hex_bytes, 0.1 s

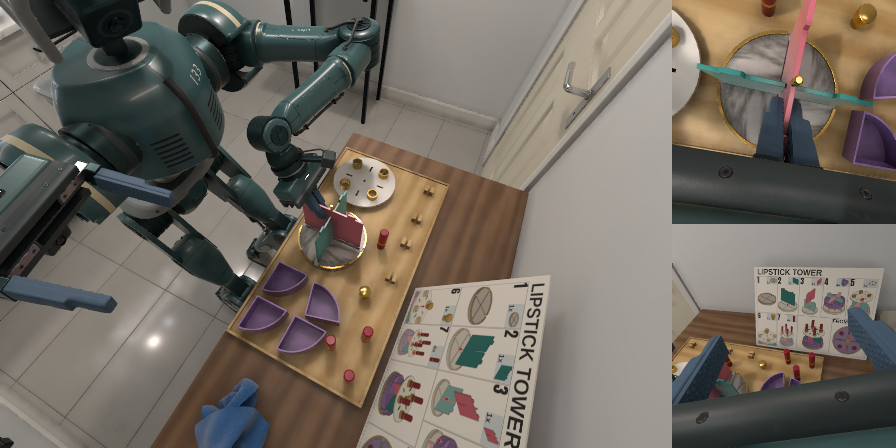R -200 270 135, 95 29 -15, -12 -10 -99, 110. L -32 574 366, 42 88 -21, -45 0 -89, 4. Base. Camera 701, 0 86 50, 100 0 0

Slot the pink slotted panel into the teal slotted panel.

8008008008008008000007EF800823800800800FFF800800800
